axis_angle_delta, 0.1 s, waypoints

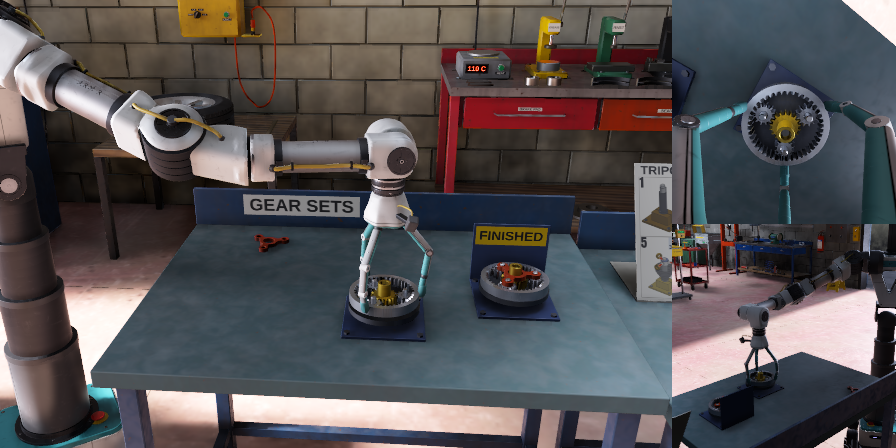R 592 -588 61, 0 0 -100, -85 53 0, 126, tips 0 -67 199, 61 37 199, -60 36 199. Base. Camera -16 -1494 660, 45 81 -39, 87 -49 -1

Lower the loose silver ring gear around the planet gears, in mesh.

position: 0.0 0.0 -0.2; rotation: -0.65 -0.73 -0.20 0.1; gripper: 11.2; thumb: 0.0 2.6 -0.1; index: -3.8 -2.0 -0.1; middle: 3.8 -2.1 -0.2
base: 0.0 0.0 0.0
